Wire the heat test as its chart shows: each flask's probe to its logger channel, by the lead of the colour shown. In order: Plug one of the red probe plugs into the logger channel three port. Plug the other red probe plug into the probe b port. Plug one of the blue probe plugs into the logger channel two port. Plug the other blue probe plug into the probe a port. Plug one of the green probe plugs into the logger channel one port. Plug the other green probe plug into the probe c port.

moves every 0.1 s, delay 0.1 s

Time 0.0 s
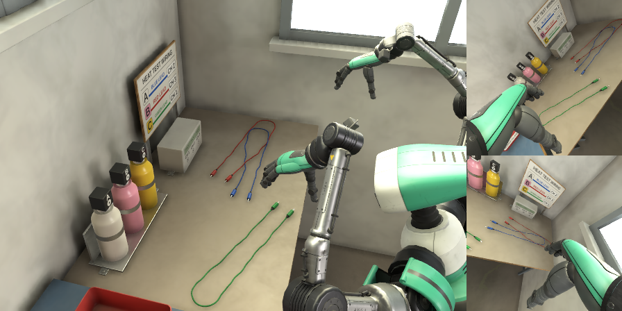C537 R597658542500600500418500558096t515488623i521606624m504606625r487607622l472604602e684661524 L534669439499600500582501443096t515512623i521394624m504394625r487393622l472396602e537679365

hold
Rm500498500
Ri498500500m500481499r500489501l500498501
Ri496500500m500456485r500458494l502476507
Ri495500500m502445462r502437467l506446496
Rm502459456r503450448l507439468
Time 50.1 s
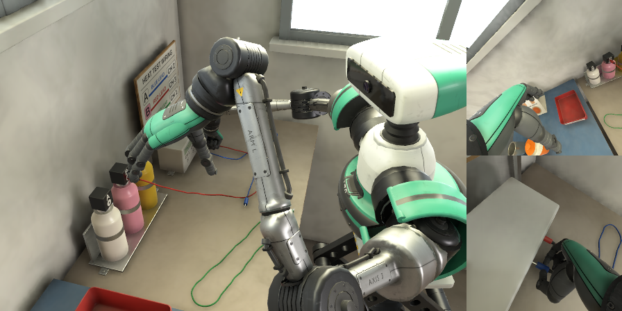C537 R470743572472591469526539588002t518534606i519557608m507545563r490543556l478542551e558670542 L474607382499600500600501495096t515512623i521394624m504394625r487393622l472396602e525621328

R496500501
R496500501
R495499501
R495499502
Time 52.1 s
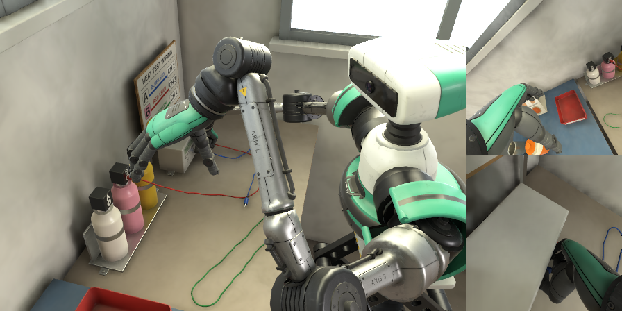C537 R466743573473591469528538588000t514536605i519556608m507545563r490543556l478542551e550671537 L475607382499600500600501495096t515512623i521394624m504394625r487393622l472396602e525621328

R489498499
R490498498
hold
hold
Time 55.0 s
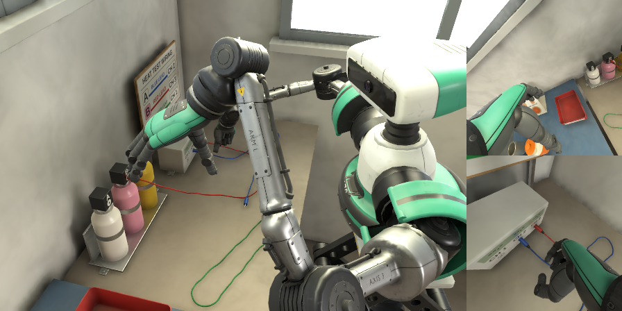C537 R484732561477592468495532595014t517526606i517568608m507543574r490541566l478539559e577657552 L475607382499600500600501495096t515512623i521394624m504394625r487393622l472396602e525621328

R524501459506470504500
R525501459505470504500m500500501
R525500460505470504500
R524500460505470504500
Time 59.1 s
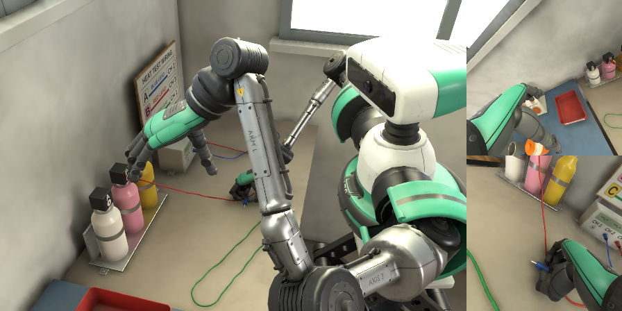C537 R509750512495598481402499521007t517533606i518566607m507543575r490541566l478539559e587647555 L474607382499600500600501495096t515512623i521394624m504394625r487393622l472396602e525621328

Rt500502500
hold
R501502499
Rt500501500
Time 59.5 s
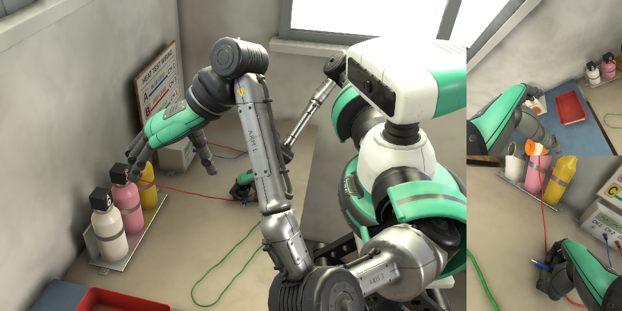C537 R509750512495598481402499521005t518535606i518567607m507543575r490541566l478539559e587647555 L474607382499600500600501495096t515512623i521394624m504394625r487393622l472396602e525621328

hold
Rt500498499i500499500m500500499
Rt500501498i500496499m500500497r500500498l501500498
Rt500501500i500496501m499500500r499500500l501500500
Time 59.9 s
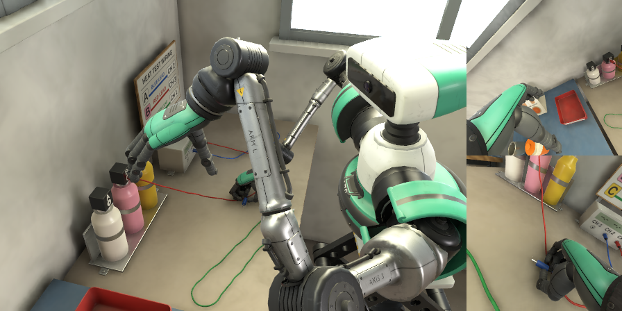C537 R509750512495598481402499521005t518534606i518566607m507543574r490541566l478539559e587647555 L474607382499600500600501495096t515512623i521394624m504394625r487393622l472396602e525621328

Rt500502501
Ri500502501m500500502r500500501l500500501
hold
hold
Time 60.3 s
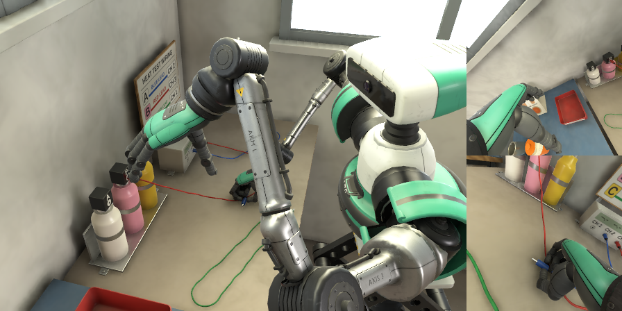C537 R509750512495598481402499521003t518536606i518565607m506543574r490541566l479539559e587647555 L474607382499600500600501495096t515512623i521394624m504394625r487393622l472396602e525621328

Rt500499500
Rt500497500i500500501
R501501499t500495500
R501500499t500493500i500501501
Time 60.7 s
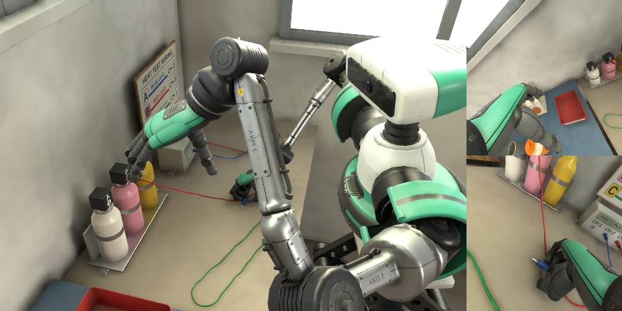C537 R509750512495598481402499521005t518535606i518566606m506543575r490541566l479539559e587647555 L474607382499600500600501495096t515512623i521394624m504394625r487393622l472396602e525621328

Rt499492501i499502501
R501500499t500494501
R501499499t500497500i499502501
R500498500
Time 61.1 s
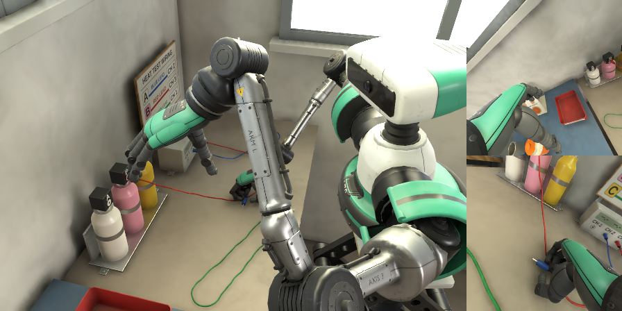C537 R510749512495598481402500521014t517526607i517567607m506543575r490541566l479539559e587646555 L474607382499600500600501495096t515512623i521394624m504394625r487393622l472396602e525621328

R500497500
R500495500
R500491500
R500489500
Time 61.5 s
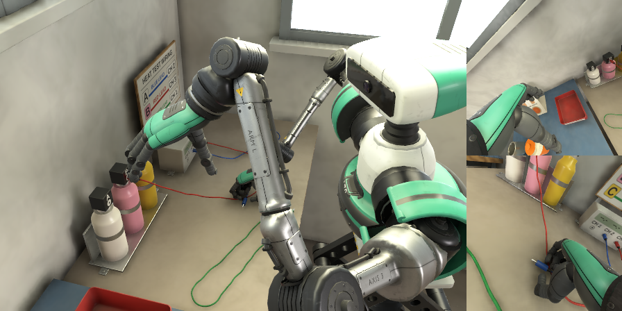C537 R510748512496598481402500521014t517526607i517568608m506543575r490541566l479539559e587645555 L474607382499600500600501495096t515512623i521394624m504394625r487393622l472396602e525621328

R500489500
R500491500
hold
hold
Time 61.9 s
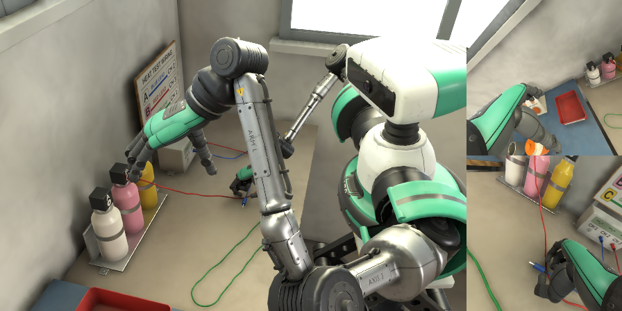C537 R510744512496598481402500521014t517526607i517568608m506543575r490541566l479539559e588642555 L474607382499600500600501495096t515512623i521394624m504394625r487393622l472396602e525621328

hold
hold
hold
hold
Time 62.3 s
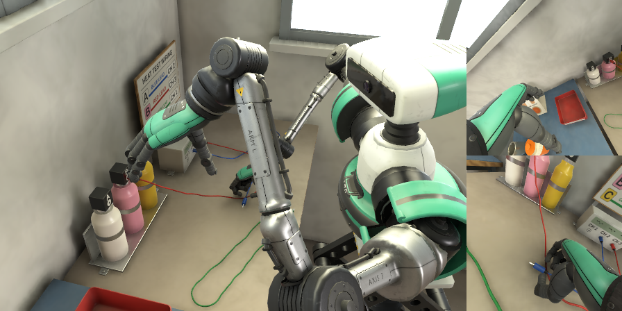C537 R510744512496598481402500521014t517526607i517568608m506543575r490541566l479539559e588642555 L474607382499600500600501495096t515512623i521394624m504394625r487393622l472396602e525621328

hold
R499501500500501500500
R498504500500503500500
R497508500499504500500
R498511500499503500500
R499512500500502500500
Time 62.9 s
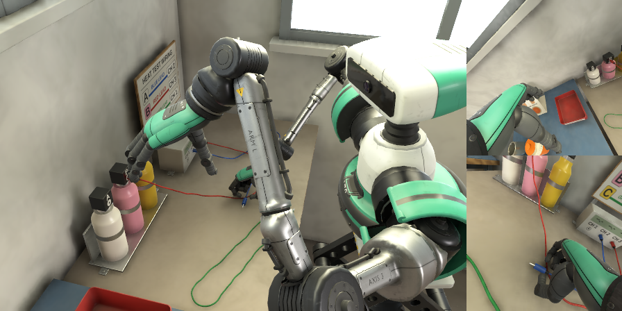C537 R509746512495598480403500525014t517526607i517568608m506543575r490541566l479539559e588644555 L474607382499600500600501495096t515512623i521394624m504394625r487393622l472396602e525621328

R500510500
R500507500
Ri500499500
hold
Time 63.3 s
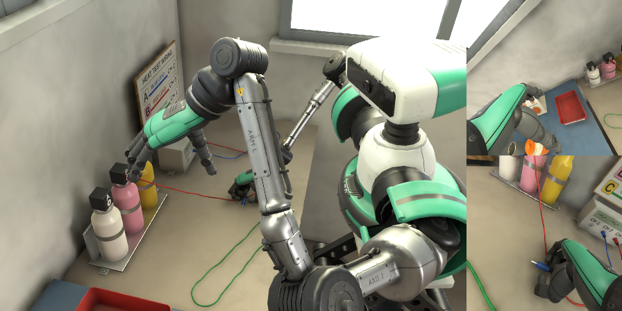C537 R508749512494598481404500526014t517526607i517567607m506543575r490541566l479539559e587648555 L474607382499600500600501495096t515512623i521394624m504394625r487393622l472396602e525621328

Ri500500501
hold
Rt500502500i500499501
R502502499t500505500i500496501
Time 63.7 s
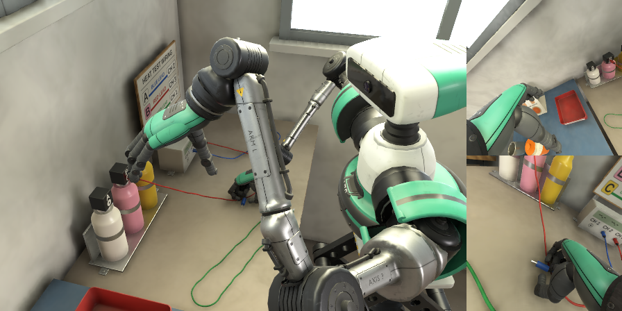C537 R508750512494598481404499526014t517526607i517567607m506543575r490541566l479539559e587648555 L474607382499600500600501495096t515512623i521394624m504394625r487393622l472396602e525621328

hold
Ri500500501
R502503498t500502500i500501500
hold
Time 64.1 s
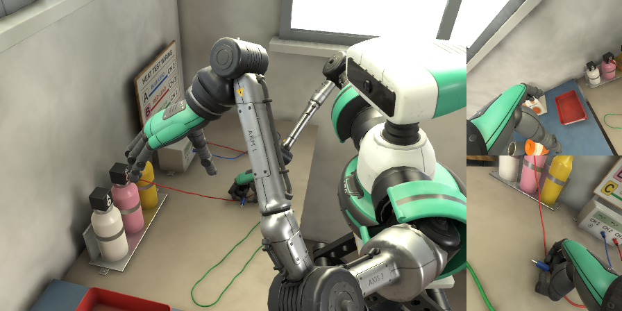C537 R508749512494598481404499526009t517531607i517566608m506543575r490541566l479539559e587648555 L474607382499600500600501495096t515512623i521394624m504394625r487393622l472396602e525621328

Rt500502500
Rt500502500
Rt500502500
Rt500502500i500501501
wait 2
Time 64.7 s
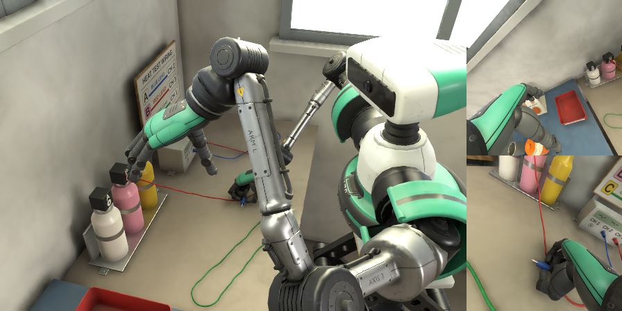C537 R508750512494598481404499527006t517534607i517567607m506543575r490541566l479539559e587648555 L474607382499600500600501495096t515512623i521394624m504394625r487393622l472396602e525621328

R501502499
Rt500501500
Rt500497500
Rt500499498i500498500m500500499r500500499l500500499
Rt500499500i500499501m499500500r500499500l501500500
Rt500503500i500496501m499500500l500500501
Rm500500501l500500501
Rt500502500i500496501
Rt500499500i500500501r500501500
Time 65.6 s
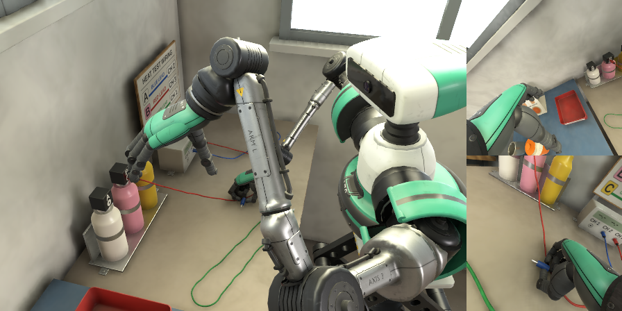C537 R508749512494598481404499527003t518536606i517565607m506543574r490540566l479539560e587648555 L474607382499600500600501495096t515512623i521394624m504394625r487393622l472396602e525621328

Rt500490500i500503500
R502502499
R502501499t500493500i500503501m500500499
R501500499i499503501
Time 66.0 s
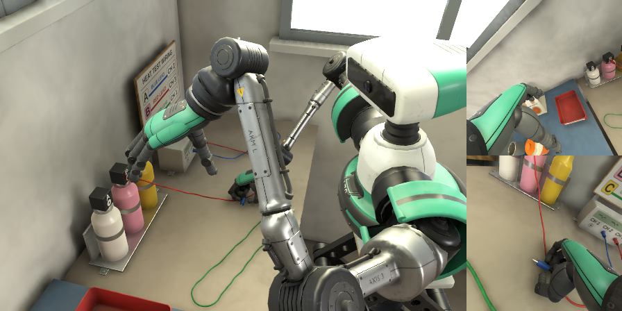C537 R508750512494598481404500527013t517527606i518567607m506543575r490540566l479539560e587648555 L474607382499600500600501495096t515512623i521394624m504394625r487393622l472396602e525621328

R501499499
Ri499502501
R500498501
R500496501i500501501
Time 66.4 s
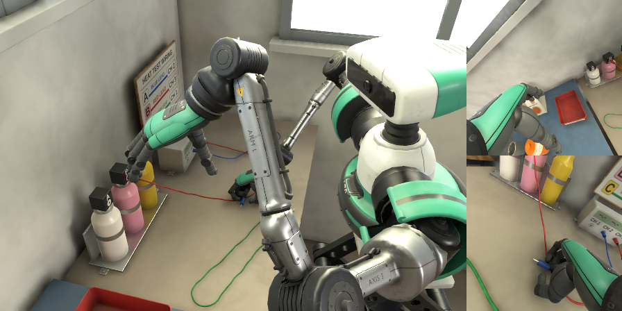C537 R509749512495598481404500526015t518526606i517569607m506543574r490540566l479539560e587648555 L474607382499600500600501495096t515512623i521394624m504394625r487393622l472396602e525621328

R500493500i500500501
R500490500i500499500
R500489500i500498499
R500490500
